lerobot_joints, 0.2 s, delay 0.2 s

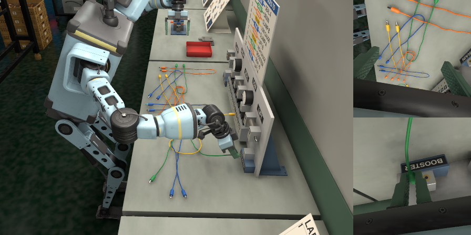R joints 98 63 -71 80 73 -63 19, 641 -477 79, 50 0 -87, 1 100 0, 12. L joints 111 74 -61 112 115 -100 -45, 411 340 239, 0 -35 -94, 100 1 -1, 110. Torso joints 417. Base. Camera 395 -1349 912, 1 80 -60, 100 0 2
{"right_j1.pos": 97.9, "right_j2.pos": 62.6, "right_j3.pos": -71.3, "right_j4.pos": 80.3, "right_j5.pos": 72.5, "right_j6.pos": -62.8, "right_j7.pos": 18.9, "right_grip.pos": 11, "left_j1.pos": 111.3, "left_j2.pos": 74.3, "left_j3.pos": -60.5, "left_j4.pos": 112.0, "left_j5.pos": 114.8, "left_j6.pos": -100.4, "left_j7.pos": -45.3, "left_grip.pos": 100, "t1.pos": 417.1, "forward.pos": 0.0, "left.pos": 0.0, "turn_left.pos": 0.0}

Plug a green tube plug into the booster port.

{"right_j1.pos": 97.4, "right_j2.pos": 61.8, "right_j3.pos": -71.4, "right_j4.pos": 80.8, "right_j5.pos": 71.5, "right_j6.pos": -62.5, "right_j7.pos": 20.4, "right_grip.pos": 0, "left_j1.pos": 111.3, "left_j2.pos": 74.3, "left_j3.pos": -60.5, "left_j4.pos": 112.0, "left_j5.pos": 114.8, "left_j6.pos": -100.4, "left_j7.pos": -45.3, "left_grip.pos": 100, "t1.pos": 417.1, "forward.pos": 0.2, "left.pos": 0.0, "turn_left.pos": 0.0}
